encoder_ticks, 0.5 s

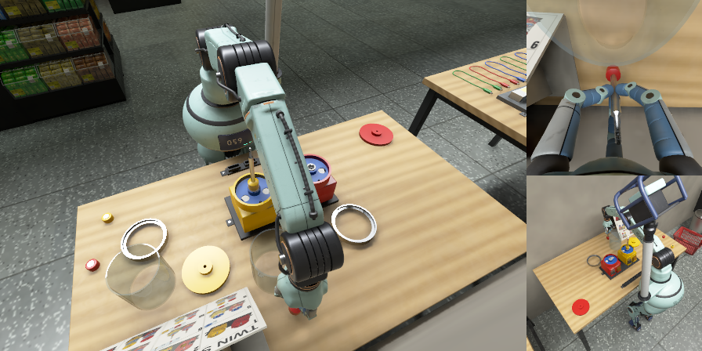R joints 6 62 47 1 64 -68, 668 -66 107, 0 0 -100, 48 88 0, 5, tips 0 -9 145, 9 5 146, -10 6 146. Torso joints 291. Base. Camera 793 -185 718, -61 24 -76, 39 92 -3
2112,2757,2580,2059,2777,1280,5,0,-9,145,9,5,146,-10,6,146,291,0,0,2048

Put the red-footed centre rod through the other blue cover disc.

2037,2592,2775,2045,2746,1064,32,0,16,126,-25,-14,114,25,-14,114,291,0,0,2048
